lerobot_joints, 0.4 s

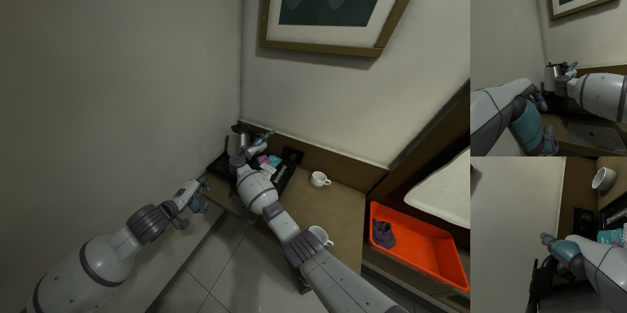R joints 55 2 -36 66 107 64 21, 954 -96 981, 95 4 30, 12 -96 -26, 0, tips 83 118 99, 31 46 74, 7 55 72. L joints 15 45 -21 135 14 -45 57, 556 128 908, 32 -47 -82, -93 0 -37, 20, tips 24 -30 133, 25 -86 135, 9 -54 93. Torso joints 496. Base. Head 2 42. Camera 190 3 1470, 74 3 -67, 4 -100 0
{"right_j1.pos": 55.4, "right_j2.pos": 2.0, "right_j3.pos": -35.8, "right_j4.pos": 66.2, "right_j5.pos": 107.3, "right_j6.pos": 64.3, "right_j7.pos": 20.8, "right_grip.pos": 0, "right_thumb_x.pos": 83.2, "right_thumb_y.pos": 117.8, "right_thumb_z.pos": 98.6, "right_index_x.pos": 30.7, "right_index_y.pos": 45.6, "right_index_z.pos": 74.1, "right_middle_x.pos": 6.7, "right_middle_y.pos": 54.6, "right_middle_z.pos": 71.7, "left_j1.pos": 15.4, "left_j2.pos": 44.6, "left_j3.pos": -21.3, "left_j4.pos": 134.8, "left_j5.pos": 13.7, "left_j6.pos": -45.2, "left_j7.pos": 57.1, "left_grip.pos": 17, "left_thumb_x.pos": 24.2, "left_thumb_y.pos": -30.1, "left_thumb_z.pos": 133.0, "left_index_x.pos": 25.3, "left_index_y.pos": -86.4, "left_index_z.pos": 134.9, "left_middle_x.pos": 8.5, "left_middle_y.pos": -54.3, "left_middle_z.pos": 93.5, "t1.pos": 496.4, "forward.pos": 0.0, "left.pos": 0.0, "turn_left.pos": 0.0, "pan.pos": 2.1, "tilt.pos": 42.0}

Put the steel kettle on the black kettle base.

{"right_j1.pos": 57.3, "right_j2.pos": -0.4, "right_j3.pos": -35.3, "right_j4.pos": 60.5, "right_j5.pos": 107.1, "right_j6.pos": 63.6, "right_j7.pos": 23.4, "right_grip.pos": 0, "right_thumb_x.pos": 82.9, "right_thumb_y.pos": 117.8, "right_thumb_z.pos": 98.8, "right_index_x.pos": 32.0, "right_index_y.pos": 48.9, "right_index_z.pos": 73.1, "right_middle_x.pos": 7.0, "right_middle_y.pos": 56.9, "right_middle_z.pos": 68.1, "left_j1.pos": 15.1, "left_j2.pos": 44.6, "left_j3.pos": -21.2, "left_j4.pos": 134.9, "left_j5.pos": 13.6, "left_j6.pos": -45.1, "left_j7.pos": 57.2, "left_grip.pos": 16, "left_thumb_x.pos": 24.0, "left_thumb_y.pos": -30.1, "left_thumb_z.pos": 133.0, "left_index_x.pos": 25.3, "left_index_y.pos": -86.4, "left_index_z.pos": 134.7, "left_middle_x.pos": 8.6, "left_middle_y.pos": -54.4, "left_middle_z.pos": 93.5, "t1.pos": 496.9, "forward.pos": 0.0, "left.pos": 0.0, "turn_left.pos": 0.0, "pan.pos": 2.1, "tilt.pos": 42.0}
